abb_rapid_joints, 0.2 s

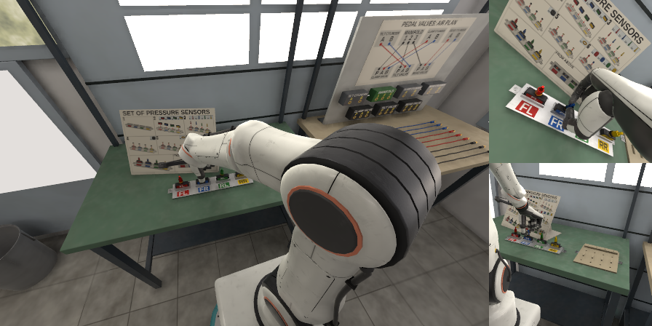R joints -22 -2 125 -43 32 47, 559 159 915, 0 2 -100, 100 -9 0, 0, tips 24 51 154, 26 81 156, 9 64 89, -15 60 80, -31 59 72. Torso joints 422. Base. Camera 19 132 1492, 68 -21 -70, -30 -95 0
MoveAbsJ [-21.8,-2.2,125.2,-43.3,31.6,46.8], vmax, fine, tool0;
g_MoveTo 0.0;
Set_thumb [24.1,51.2,153.9];
Set_index [25.7,80.8,156.4];
Set_middle [9.1,63.7,89.4];
Set_ring [-14.7,60.4,79.5];
Set_little [-31.1,59.4,72.1];
Set_torso [421.7];
Set_base [0.0,0.0,0.0];

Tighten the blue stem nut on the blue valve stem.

MoveAbsJ [-26.7,0.3,122.5,-56.0,45.0,66.4], vmax, fine, tool0;
g_MoveTo 0.5;
Set_thumb [25.5,60.6,149.4];
Set_index [27.9,71.0,151.9];
Set_middle [9.1,63.8,89.5];
Set_ring [-15.0,60.9,78.9];
Set_little [-30.4,59.3,72.1];
Set_base [0.0,0.1,0.0];
